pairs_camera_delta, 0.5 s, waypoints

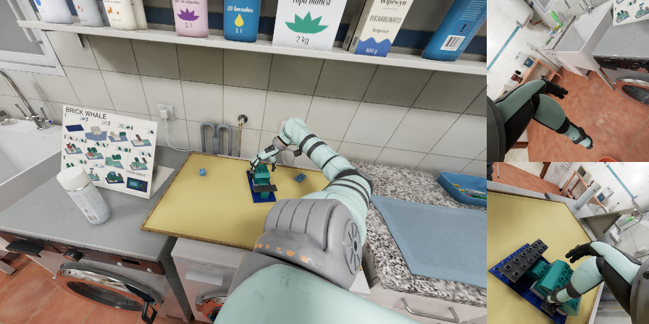R 84 33 751, -5 80 59, -99 4 -14, 71, tips 13 -3 104, 20 81 105, 6 81 105. L -547 245 170, -7 79 61, 91 30 -28, 81, tips 13 10 103, 18 -89 104, 3 -90 105. Base. Head -66 36. Camera 1431, 7 -79 -61

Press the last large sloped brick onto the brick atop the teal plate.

R: position x=+38 y=+9 z=+6 rotation rx=+1.9 ry=+1.7 rz=-2.3 grip=+1 thumb thumb_x=+0 thumb_y=-1 thumb_z=+0 index index_x=+0 index_y=+0 index_z=+0 middle middle_x=+0 middle_y=+1 middle_z=+0 | L: position x=+0 y=+0 z=+0 | base forward=+0 left=+0 turn_left=+0.0
